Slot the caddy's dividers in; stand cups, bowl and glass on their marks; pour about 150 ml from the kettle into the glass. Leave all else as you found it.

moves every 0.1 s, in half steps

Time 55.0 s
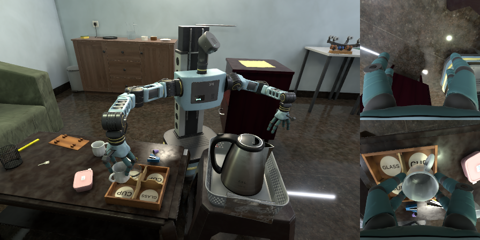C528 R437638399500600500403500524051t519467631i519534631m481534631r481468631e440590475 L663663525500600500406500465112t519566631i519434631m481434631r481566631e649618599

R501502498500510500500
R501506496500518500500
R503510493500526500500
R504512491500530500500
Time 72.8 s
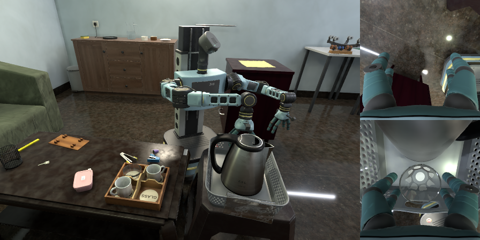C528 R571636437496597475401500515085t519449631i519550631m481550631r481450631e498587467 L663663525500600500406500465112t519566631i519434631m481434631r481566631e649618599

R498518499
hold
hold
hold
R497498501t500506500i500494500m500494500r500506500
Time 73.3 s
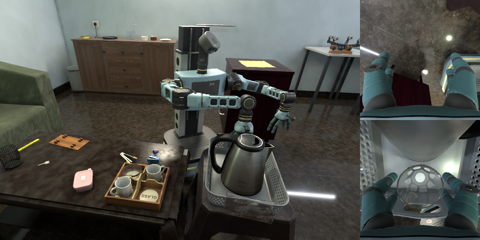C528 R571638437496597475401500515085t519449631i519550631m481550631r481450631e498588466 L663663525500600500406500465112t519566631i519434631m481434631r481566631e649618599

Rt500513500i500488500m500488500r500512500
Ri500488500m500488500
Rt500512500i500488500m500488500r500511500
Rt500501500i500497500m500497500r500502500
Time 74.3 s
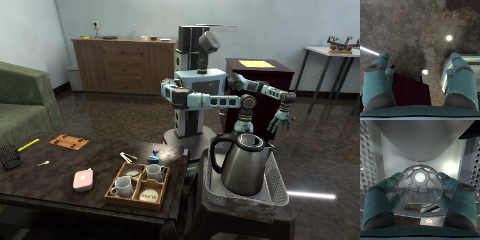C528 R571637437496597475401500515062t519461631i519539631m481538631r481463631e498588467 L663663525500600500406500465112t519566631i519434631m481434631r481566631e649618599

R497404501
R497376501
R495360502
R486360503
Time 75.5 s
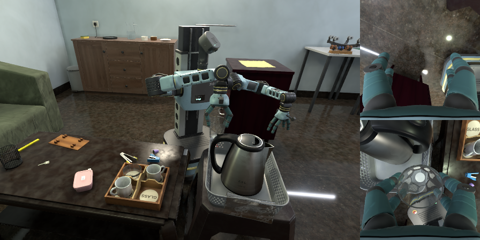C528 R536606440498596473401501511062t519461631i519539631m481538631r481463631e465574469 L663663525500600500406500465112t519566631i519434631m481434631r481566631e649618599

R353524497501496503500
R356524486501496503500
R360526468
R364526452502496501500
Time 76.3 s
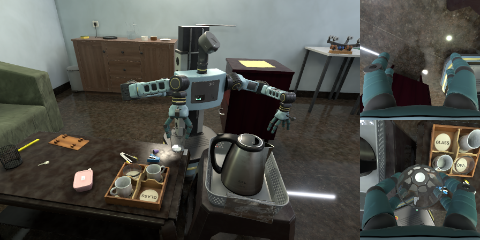C528 R492615425499597475400501507062t519461631i519539631m481538631r481463631e434586481 L663663525500600500406500465112t519566631i519434631m481434631r481566631e649618599

R401524396
R402524392499496502500
R404524393
R407530396497496501500
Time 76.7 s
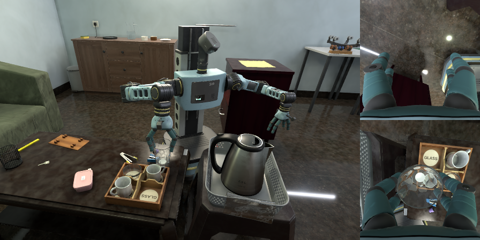C528 R476619407500597476400501504062t519461631i519539631m481538631r481463631e434588480 L663663525500600500406500465112t519566631i519434631m481434631r481566631e649618599

R419550409
R435572428
R458580454
R477574476
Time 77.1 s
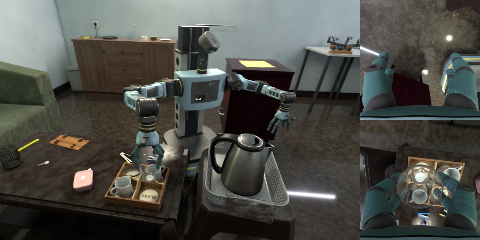C528 R465629394500597476400501503062t519461631i519539631m481538631r481463631e437590477 L663663525500600500406500465112t519566631i519434631m481434631r481566631e649618599

R492550493
hold
hold
R500500500
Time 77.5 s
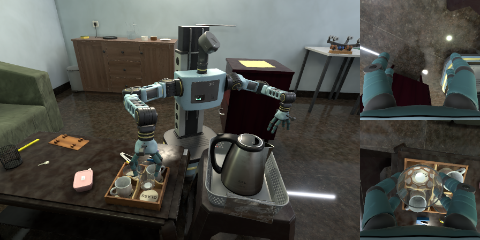C528 R464635393500597475400500503062t519461631i519539631m481538631r481463631e437592478 L663663525500600500406500465112t519566631i519434631m481434631r481566631e649618599

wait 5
R501496503
hold
hold
hold
R501516503500498500500
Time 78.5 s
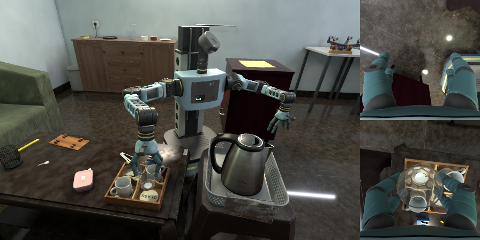C528 R464635393500597475400500503062t519461631i519539631m481538631r481463631e437592478 L663663525500600500406500465112t519566631i519434631m481434631r481566631e649618599

R501534503
R501552503
R500558500
R499558502
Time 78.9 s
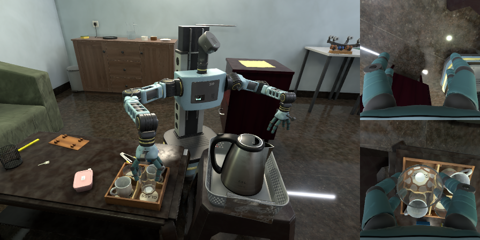C528 R464643393500597475400500502062t519461631i519539631m481538631r481463631e436595478 L663663525500600500406500465112t519566631i519434631m481434631r481566631e649618599

R499554502497500501500
R501542503
R501530503
R501516503
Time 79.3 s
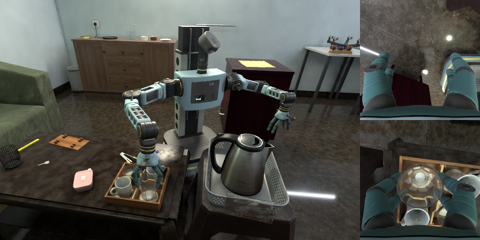C528 R464651393499597474400500502062t519461631i519539631m481538631r481463631e436597478 L663663525500600500406500465112t519566631i519434631m481434631r481566631e649618599

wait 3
R500502500t499509499i501486498m501487498r501512498
Rt500503500i500495500m500496500r500504500
Rt500499500i500501500m500501500r500499500
Rt500497500i500503500m500503500r500497500
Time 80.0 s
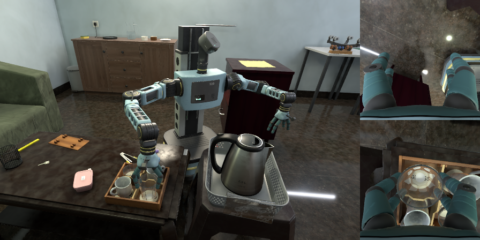C528 R464652393499596474400500502065t519460631i519541631m481539631r481461631e436597478 L663663525500600500406500465112t519566631i519434631m481434631r481566631e649618599

Rt500495500i500505500m500505500r500495500
R499500502t500488500i500511500m500512500r500487500
Ri500512500m500510500r500489500
Rt499495500i500506500m500507500r500493500
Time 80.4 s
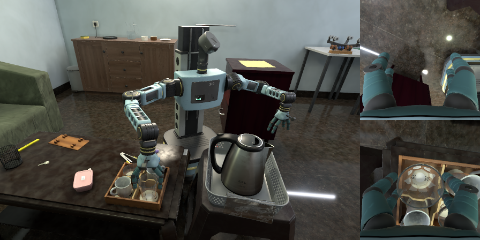C528 R464652393499596474400500502086t519449631i519552631m481549631r481451632e436597478 L663663525500600500406500465112t519566631i519434631m481434631r481566631e650618599

R500496500i500501500m500502500
R500484500i500498500
R500466500
R499446502
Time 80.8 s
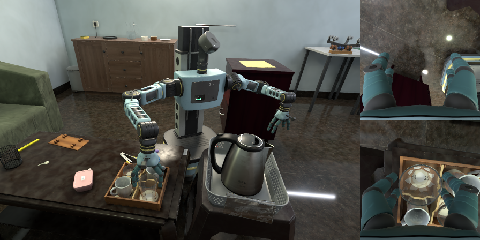C528 R464649393499596474400500502085t518450631i519551631m481550631r481450632e436597478 L663663525500600500406500465112t519566631i519434631m481434631r481566631e649618599

R499434502
R499436502
R499450502
R499470502
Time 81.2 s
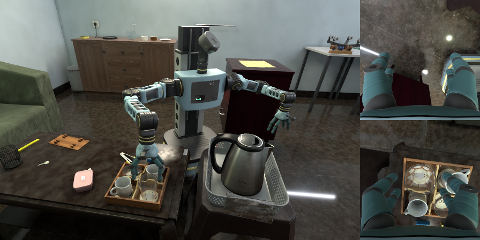C528 R464639393499596474400500502085t518450631i519551631m481550631r481450632e436594478 L663663525500600500406500465112t519566631i519434631m481434631r481566631e649618599

R500486500
R500494500
hold
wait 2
Re503484499
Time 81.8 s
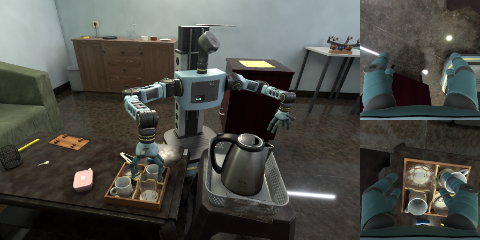C528 R464638393499596474400500502085t518450631i519551631m481550631r481450632e436594478 L663663525500600500406500465112t519566631i519434631m481434631r481566631e649618599

hold
Re501472503
Re504466501
hold
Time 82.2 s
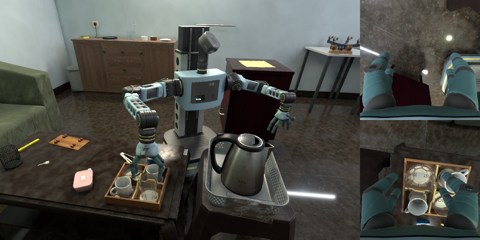C528 R464638393499596474400500502085t518450631i519551631m481550631r481450632e436590478 L663662525500600500406500465112t519566631i519434631m481434631r481566631e650618599

hold
hold
hold
hold
B500500496
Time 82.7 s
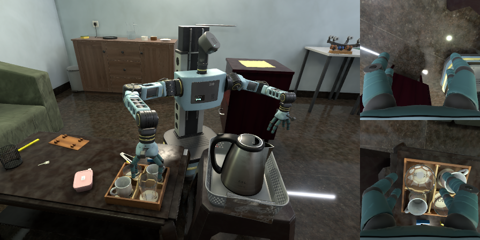C528 R464638393499596474400500502085t518450631i519551631m481550631r481450632e436588478 L663663525500600500406500465112t519566631i519434631m481434631r481566631e650618599

B498499484
B496498467
B493498450
B492498440
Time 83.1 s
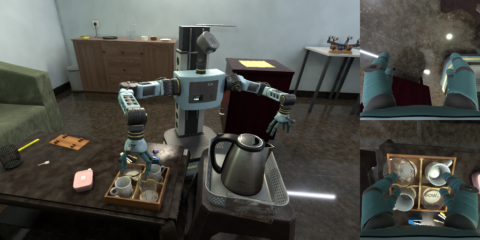C528 R448638401497597474401500511085t518450631i519551631m481550631r481450632e428588488 L657663514500600500404500474112t519566631i519434631m481434631r481566631e651618590

B492498437
B493497441
B494498451
B496498466
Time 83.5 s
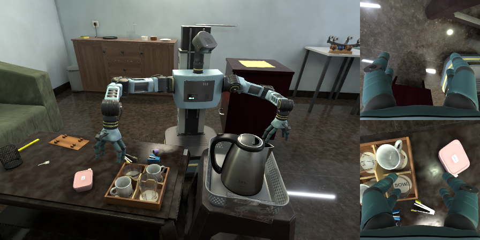C528 R418638420492596475404500528085t518450631i519551631m481550631r481450632e413588510 L644662495500600500400500491112t519566631i519434631m481434631r481566631e651618571

B498499485
hold
hold
hold
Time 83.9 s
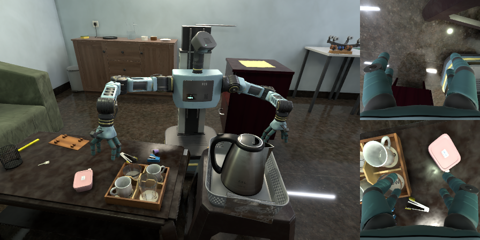C528 R413638423492597475405500531085t518450631i519551631m481550631r481450632e411588513 L641663493500600500400500494112t519566631i519434631m481434631r481566631e650618568

hold
R519490507495500502500t500505500i500496500m500496500r500503500 L495476496495502502500
R544482513488500504500t500512500i500488500m500489500r500511500 L490456488490506505500
R579478522478500507500t500512500m500489500 L480442473481512510500
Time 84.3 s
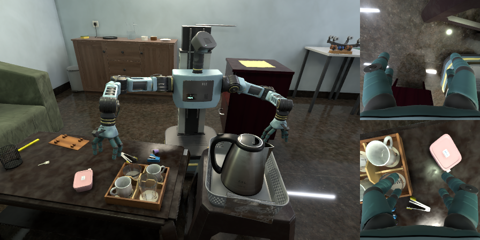C528 R416637424491596473405499531076t518455631i519547631m481547631r481453632e410588514 L641660492499600498400499495112t519566631i519434631m481434631r481566631e650618568

R609478529471500508500t500512500i500489500m500489500r500510500 L473442460473516515500
R628480534468500511500t500506500i500489500m500489500r500511500 L465446450465520519500
R636480537466500511500t500505500i500495500m500496500r500505500 L463446445462522520500
R638480536464500510500t500504500i500495500m500495500r500505500 L461448445460522521500
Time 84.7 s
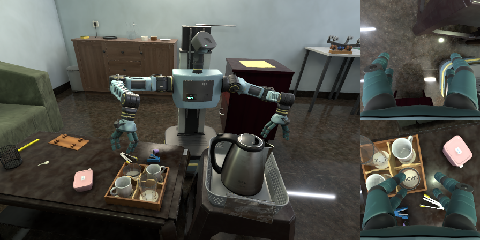C528 R435633428484589456405499531053t518466631i519535631m481535632r481465632e407588519 L635650484489598482401490506112t519566631i519434631m481434631r481566631e650619566

R638480536464500510500t500502499m500498499r500502499e513484483 L461448445462522522500
R640482532463500512500t500506499i500491498m500490498r500510498 L461448445462522522500
R641482530463500512500t500503500i500496499m500496499r500504499 L464448443460522521500
R640482526463500512500t500508499i500489498m500489498r500511498 L462448443460522521500
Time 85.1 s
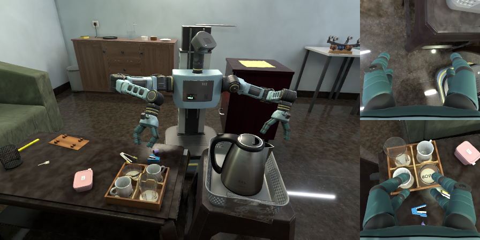C528 R458630433478576439405499532042t518471630i519529630m481529630r481471630e411585515 L629642474474589463404481522112t519566631i519434631m481434631r481566631e649621564

R641482522464500510500t500498501i500502501m500502501r500498501 L461450445460524521500e499504487
R639482517464500510500 L462450443460524521500
R641482513463500512500 L462450443460522521500
R641484507463500512500e628474412 L462450443460522521500
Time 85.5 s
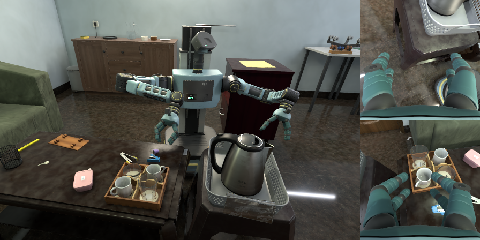C528 R482627436473560425405499533044t518470631i519530631m481529631r481470631e425581501 L622633464458576449411477539112t519566631i519434631m481434631r481566631e650621562

R642482503463500512500 L462450443460522521500
R641484500463498512500m500501500e655476435 L462450443460522521500
R640484498463498512500e671464456 L462450443462522522500
R640482493463498512500e678460476 L462450443460522521500
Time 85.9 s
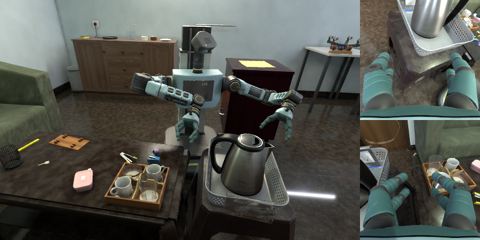C528 R505624436469541414406499533045t518469631i519530631m481530631r481470631e450576489 L616625453444558441420478555112t519566631i519434631m481434631r481566631e649622557

R640482493463500512500e683464497 L462448443459522523500
R638480491463500512500e675490507 L460450442459522523500
R633484493464498510500e657512515 L460450442460522521500
R607490494471498508500 L459450439460522521500
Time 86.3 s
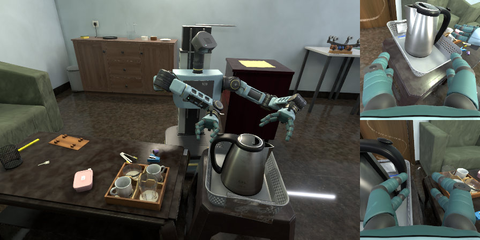C528 R529620434467520408406500534045t518469631i519530631m481531631r481470631e479573489 L609616444430536439430483570112t519566631i519434631m481434631r481566631e646627547

R578500498480498507500 L459450439460522521500
R543504499488498504500 L459450439462522522500
L458450441462522520500
R504500500 L461454446465520519500
